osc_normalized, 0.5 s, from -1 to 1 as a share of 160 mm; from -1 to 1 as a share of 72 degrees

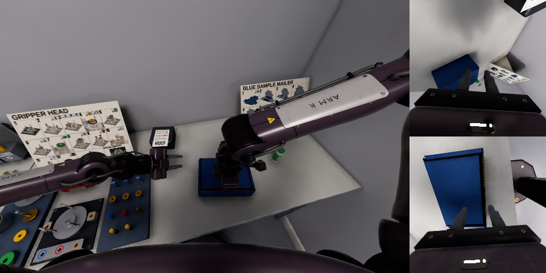R 343 -70 135, 8 0 -100, -100 -2 -8, 50. L 434 113 117, 44 -67 -59, 81 0 59, 30. Base. Head 0 49. Camera 132 4 625, 66 0 -75, 0 -100 0

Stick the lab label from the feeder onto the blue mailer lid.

[0.001, -0.005, -0.001, 0.000, 0.000, 0.000, 0.09, 0.297, 0.471, -0.057, 0.189, -0.367, 0.348, 0.46, 0.000, 0.000, 0.000, 0.000, 0.000]
